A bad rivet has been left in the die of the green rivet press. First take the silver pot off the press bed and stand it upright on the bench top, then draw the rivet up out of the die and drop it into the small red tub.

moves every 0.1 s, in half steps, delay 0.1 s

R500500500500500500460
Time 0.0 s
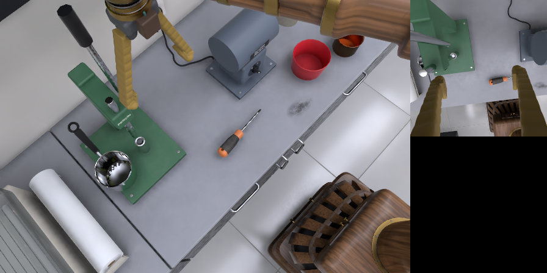C570 R470652339500600500572500570140

R506502485500500500460
R515506464500500500460
R520512439
R518522415500500500460
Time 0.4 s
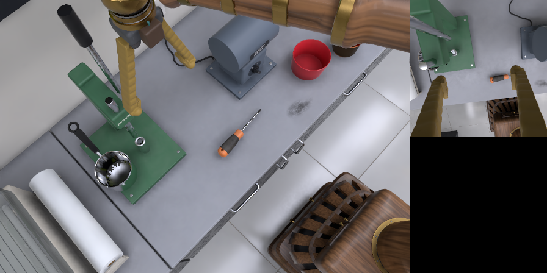C570 R472654333500600500572500569131

R505532406500500500460
R488540405498500500460
R468550414498500500460
R449554426498500500460
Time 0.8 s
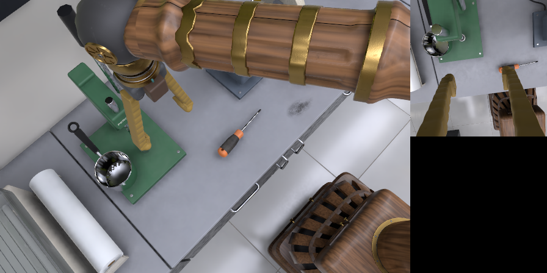C570 R471661313500600501572499569096

R437558438496500501460
R430558445496500501460
R426556448498500500466
R426558448
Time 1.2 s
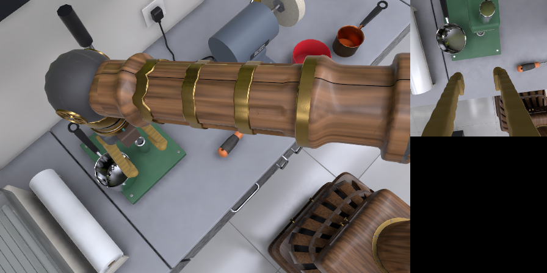C570 R457674300501600501572499569060

R425560454
R422562463
R422566477
R420568491
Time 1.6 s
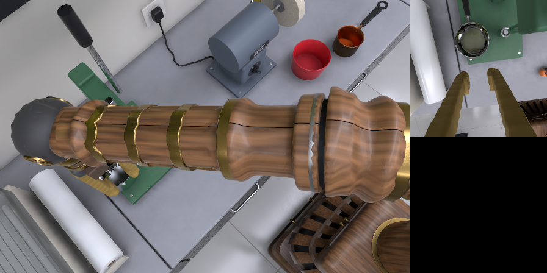C570 R441688290502600501572498569039

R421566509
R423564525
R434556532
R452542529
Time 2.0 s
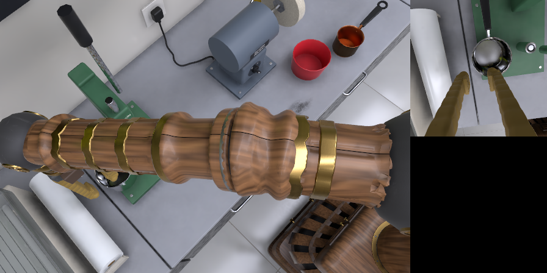C570 R424702293502600500572499569039

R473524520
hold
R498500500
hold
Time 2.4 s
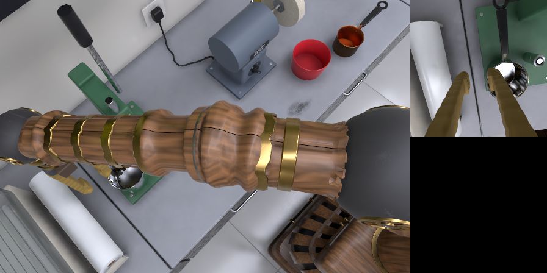C570 R419707297501600500572499569039

hold
R518500497
R541500492
R557500488
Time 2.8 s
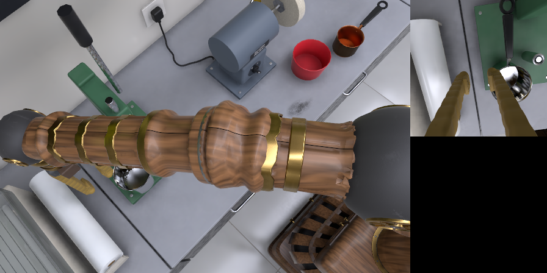C570 R421707296500600500572500569039

R559500488
R543500492
hold
hold
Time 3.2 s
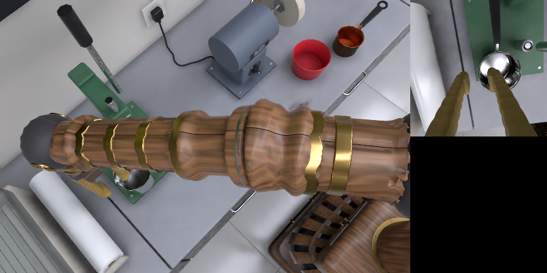C570 R431707294500600500572500569039

R500502500
R502520500
R502540500
R502556500
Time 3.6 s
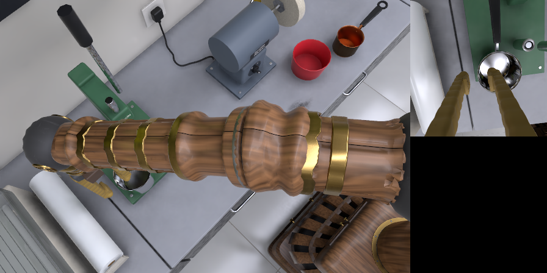C570 R432710294500600500572500569039

R502560500
R502554500500498502500
R504544499
R502526500
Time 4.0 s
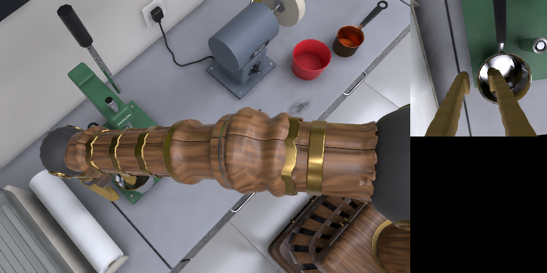C570 R432722294500600500571500570039

hold
hold
R500498500500500500460
hold
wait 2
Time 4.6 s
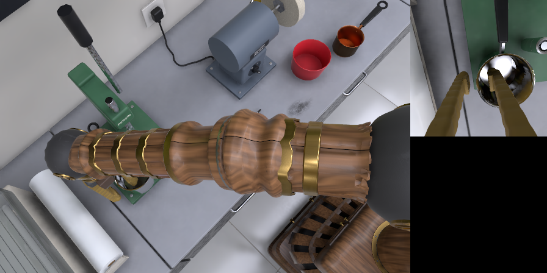C570 R432724294500600500571500570039

hold
hold
hold
hold
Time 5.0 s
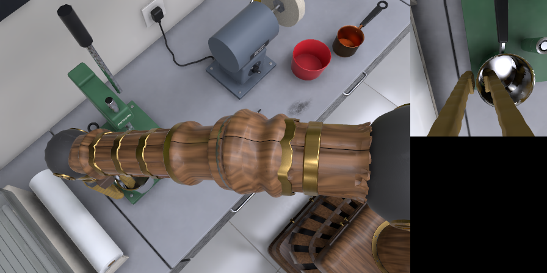C570 R432724294500600500571500570013

hold
hold
hold
hold
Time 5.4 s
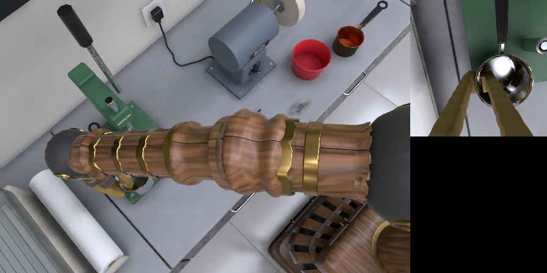C570 R432724294500600500571500570007

hold
hold
R504480497
R509462491
R529462466
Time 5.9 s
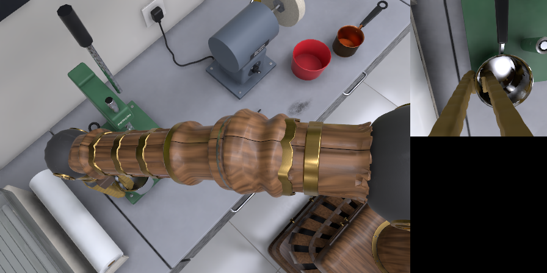C570 R432723294500600500571500570007

R550476440
R561488431500492500500
R563496428500484498500
R559500433500476498500
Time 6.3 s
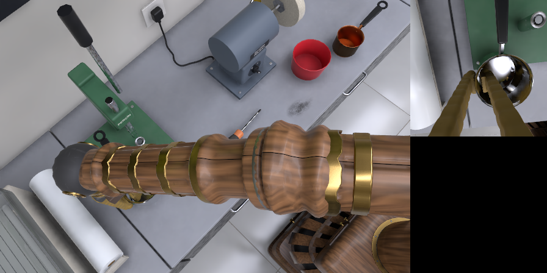C570 R442718283499600501570500572007

R554500440500470498500
R551500444498468498500
R547504447498468498500
R542510454500472498500
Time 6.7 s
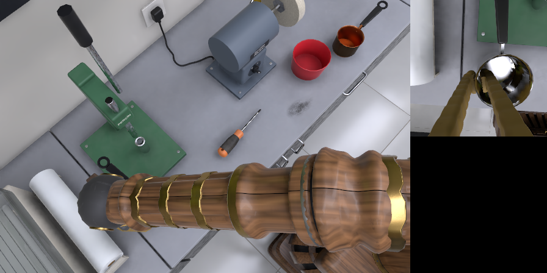C570 R454718269499600501553500585007

R537520460500476498500
R524528472500484498500
R514534486498492498500
R507534495498496498500
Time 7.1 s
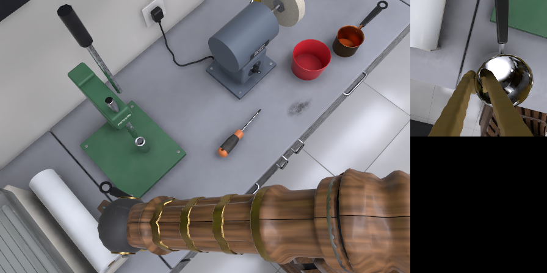C570 R462723261499600501537499593007

R502530498500498500500
R500518500
R500506500
hold
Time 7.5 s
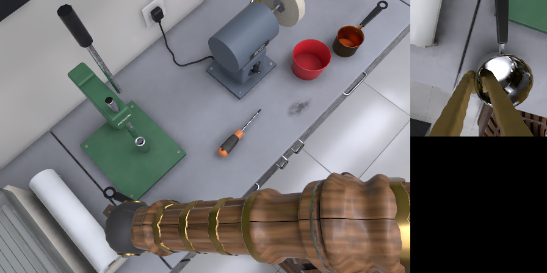C570 R462729260500600500535500594007

hold
R500498500500500500529
hold
hold
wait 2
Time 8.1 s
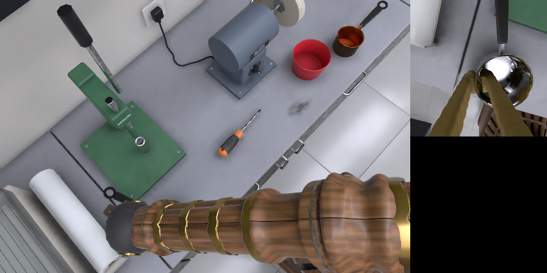C570 R462729260500600500535500594008

hold
hold
hold
hold
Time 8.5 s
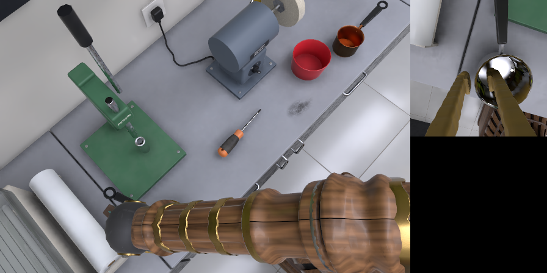C570 R462729260500600500535500594036

hold
R500478500
R500450500
R502422500
R503410504500504500520
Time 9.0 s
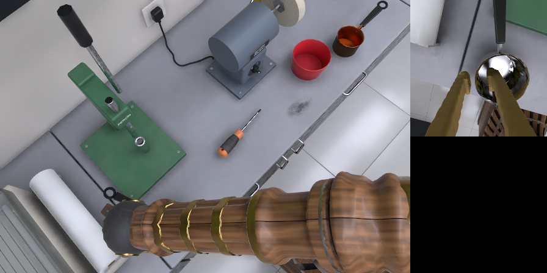C570 R462724260500600500535500594036

R510424515500516500500
R518450528500528500500
R523476533500534500500
R523492533500536498500
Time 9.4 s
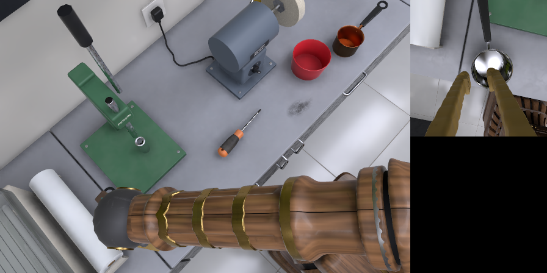C570 R464709262500600500543500590037

R523498531500536498500
R523498533502534500500
R523498533502534500500
R523500533500534500500
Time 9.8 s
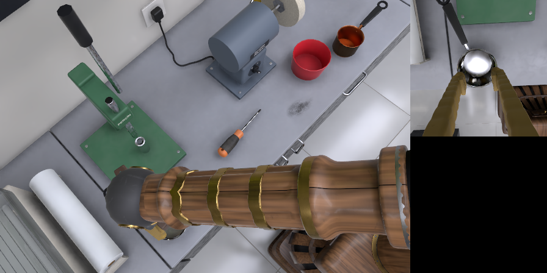C570 R470707270500600500568501574056

R523500533500534500500
R523500531502534500500
R523498533502534498500
R523498533502534498500
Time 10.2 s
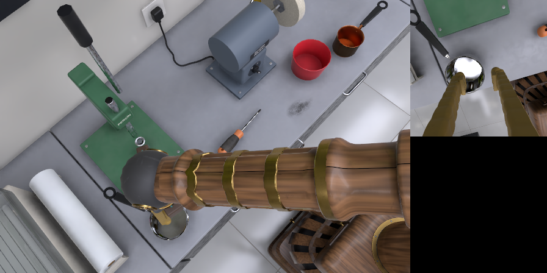C570 R475707277499600500585501553056

R523500531502536500500
R523500533500536500500
R523500533500534500500
R523500533502534500500
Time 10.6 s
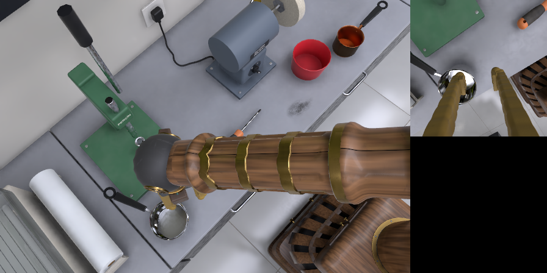C570 R480707285500600500596500529056

R523500535502534500500
R525500535500534500500
R527502537500534498500
R528506540502534498500
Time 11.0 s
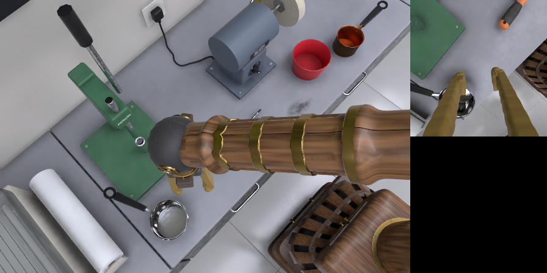C570 R484707291499600500600501506056

R531510544502534500500
R533512548502534500500
R538518553502536500500
R543522559502536498500
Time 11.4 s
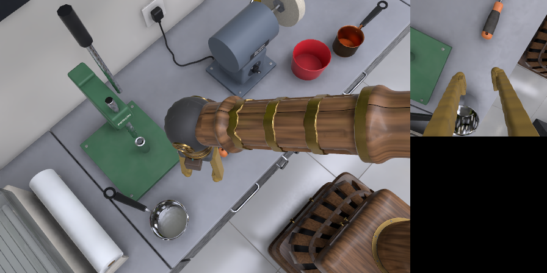C570 R491709302500600499597500477056

R543522563502534498500
R543524563502534500500
R543524563502534500500
R541522559502532500500
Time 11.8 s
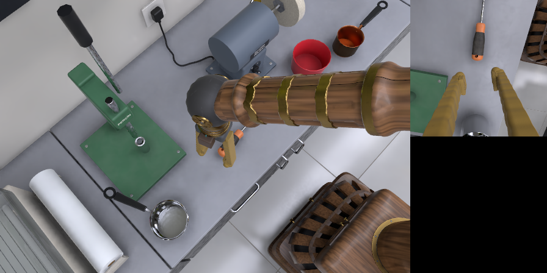C570 R500715315500600499588500452056

R533518548504526497500
R525512533504518497500
R512506516502510500500
R503502506502504500500
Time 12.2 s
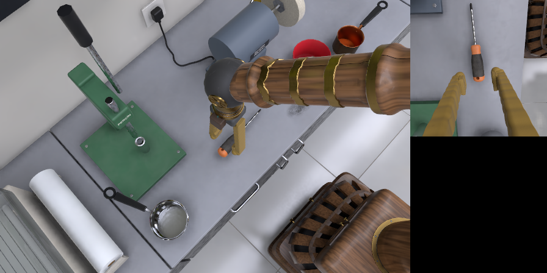C570 R508719326500600499576500435056

hold
hold
R500518500
R500540500
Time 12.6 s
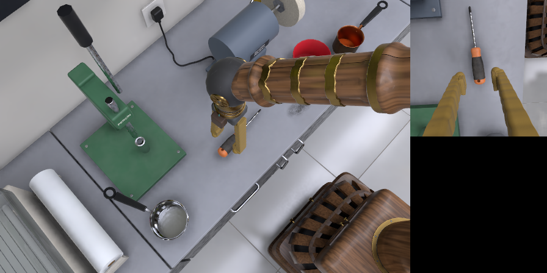C570 R508719326500600500575500434056

R498556498
R498560498
R498556498
R498546498
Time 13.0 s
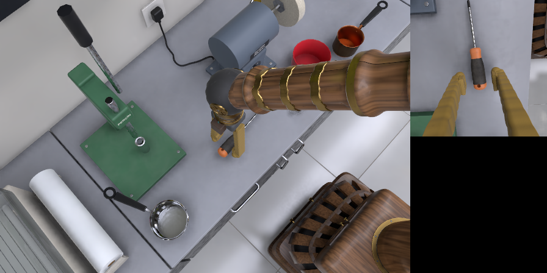C570 R508730326500600500575500434056

R500526500
hold
R500498500
R500498500500502500460
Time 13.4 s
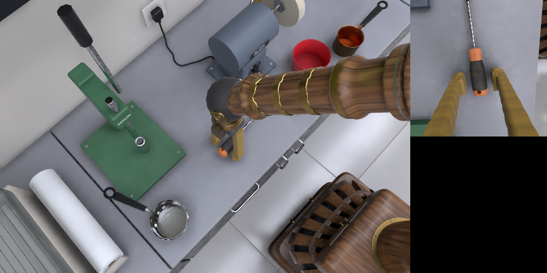C570 R508737326500600500575500434056

R500498500500502500460
R500500500500500500460
hold
hold
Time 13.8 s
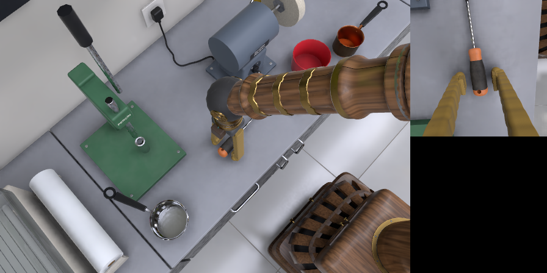C570 R508736326500600500575500434056

R500498500500500500460
R500498500500500500460
R500500500500500500463
R500500500
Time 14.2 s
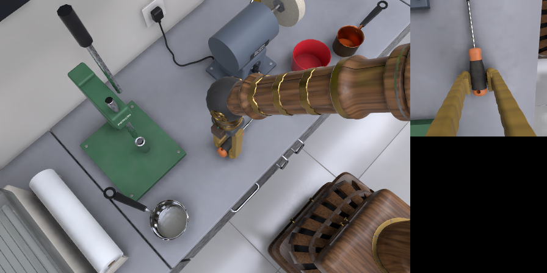C570 R508736326500600500575500434032

hold
hold
hold
hold
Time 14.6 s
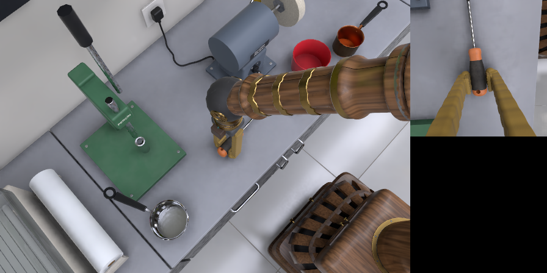C570 R508736326500600500575500434031

hold
R500474500
R498448498498500502500
R494420489497498508500
R489406477494496515500
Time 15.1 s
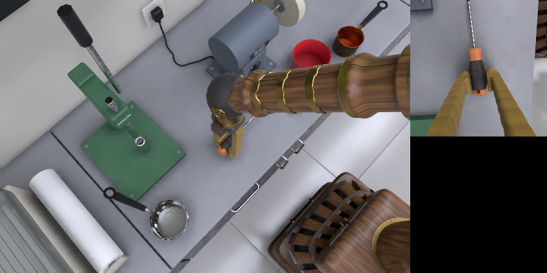C570 R507731326499600500575500434031

R483408466489496524500
R478420459484494529500
R474428457484492533500
R471436456484494533500
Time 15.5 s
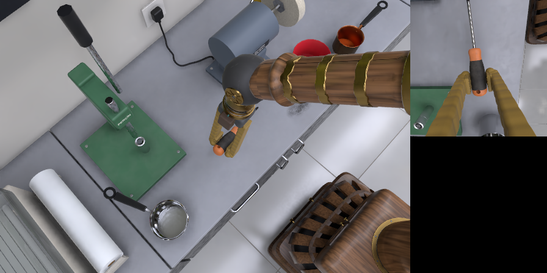C570 R504712319483598493576508436031

R470444458482494533500
R464448461483492535500
R461454465483492535500
R459460467485494534500
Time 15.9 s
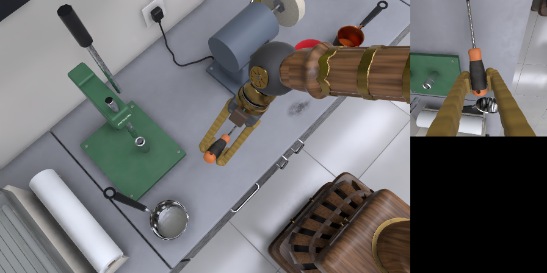C570 R497699310461590480576520438031

R457462468485494534500
R454464472485494534500
R452470473483494535500
R450472475483494535500
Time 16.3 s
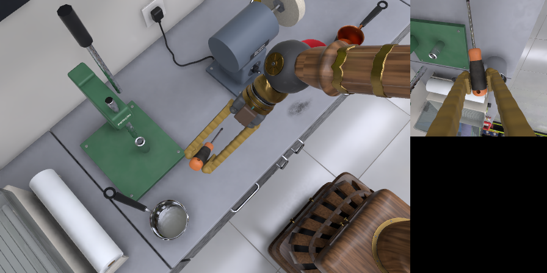C570 R488691303442575469573531439031

R450472475483494535500
R450474477485494534500
R449474479485494536500
R445476482483492537500
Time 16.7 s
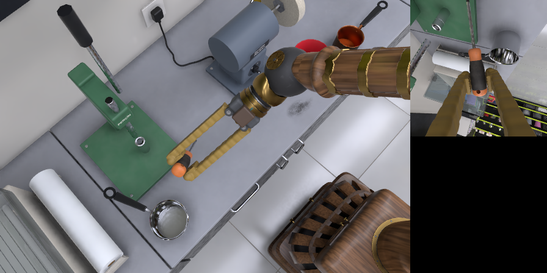C570 R477684297428555458567541438031

R440478490483492535500
R438480503484494533500
R438488517488496526500
R442496530491498521500
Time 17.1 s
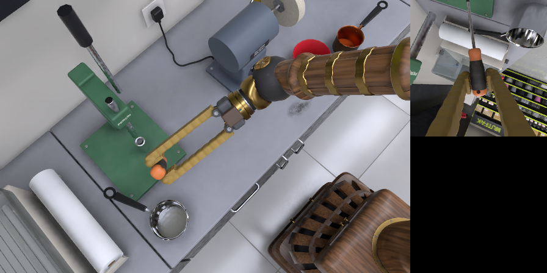C570 R464679295420531450559550437031

R450500535492498515500
R462502532495498509500
R480500519499500504500
R495500507
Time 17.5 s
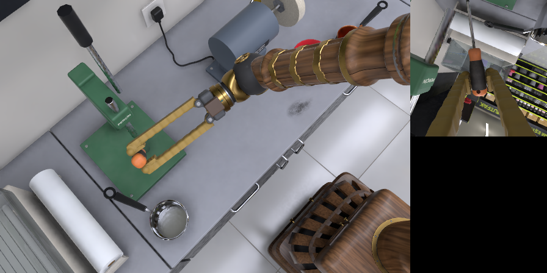C570 R453679302418520446555553435031

hold
hold
R495504507
R492508511502502498500
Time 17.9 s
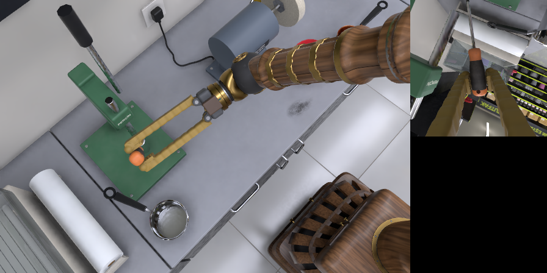C570 R453679303418519447554553435031

R495510509
R500508502
R500506500
hold
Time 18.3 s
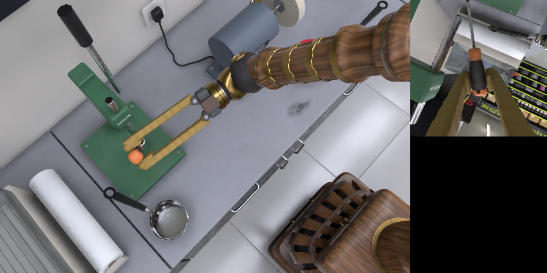C570 R452681304417520448554553435031

hold
hold
R500502500
R498502502
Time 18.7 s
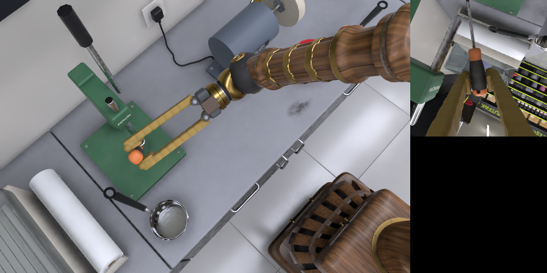C570 R452681304417520448554553435031

R498502502
hold
R500504500
hold
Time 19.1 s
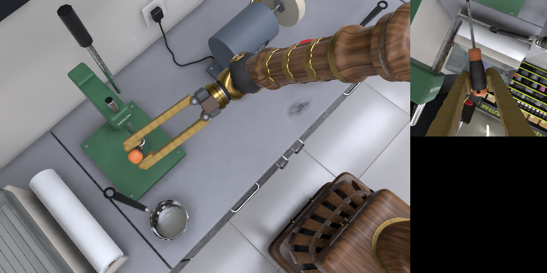C570 R451681305417520448554554435031

hold
hold
hold
R500504500
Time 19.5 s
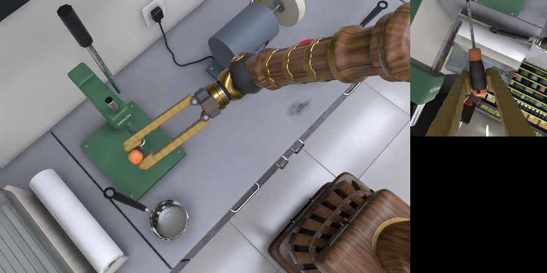C570 R451682305417520448554554436031

hold
hold
R500502500
hold
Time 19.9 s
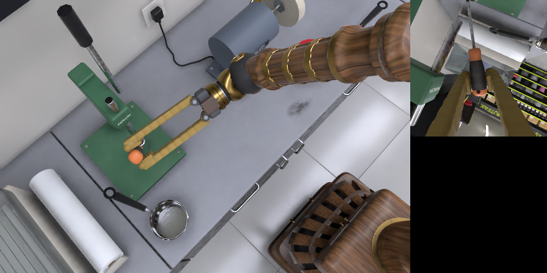C570 R451682305417520448554554436031

hold
hold
hold
hold
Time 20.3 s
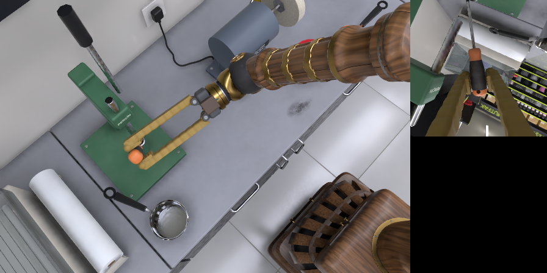C570 R451682305417520448554554436031

hold
hold
hold
hold
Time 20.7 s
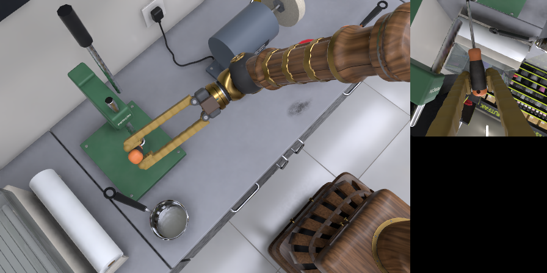C570 R451682305417520448554554436031

hold
hold
hold
hold
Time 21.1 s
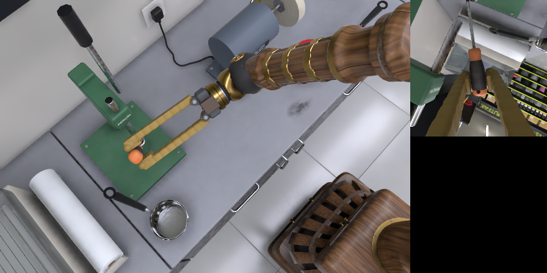C570 R451682305417520448554554436031

hold
hold
hold
hold
